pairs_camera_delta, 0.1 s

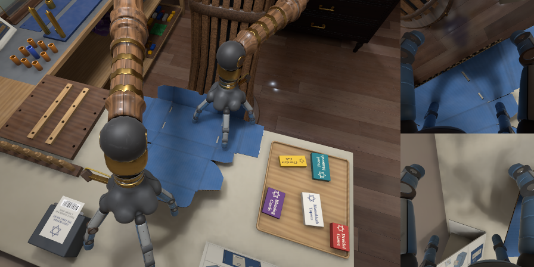R -164 232 570, -10 79 61, 87 -22 44, 194, tips 0 -110 179, 109 -2 179, -5 104 181, -110 0 179. L 90 -50 866, 1 61 79, 100 2 -3, 195, tips 0 111 179, 110 0 179, 1 -110 179, -111 0 178. Base. Camera 1555, -2 -48 -88

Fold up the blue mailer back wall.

R: position x=+9 y=-43 z=-11 rotation rx=+4.8 ry=+0.8 rz=-1.1 grip=+1 thumb thumb_x=+0 thumb_y=+0 thumb_z=+0 index index_x=+1 index_y=+2 index_z=+0 middle middle_x=+5 middle_y=+7 middle_z=-3 ring ring_x=+0 ring_y=+0 ring_z=-1 | L: position x=+0 y=+3 z=+6 rotation rx=+0.0 ry=-0.1 rz=+0.1 grip=-8 thumb thumb_x=+0 thumb_y=-5 thumb_z=+2 index index_x=+0 index_y=+0 index_z=+0 middle middle_x=+0 middle_y=+4 middle_z=+2 ring ring_x=+0 ring_y=+0 ring_z=+0 | base forward=+0 left=+0 turn_left=+0.0
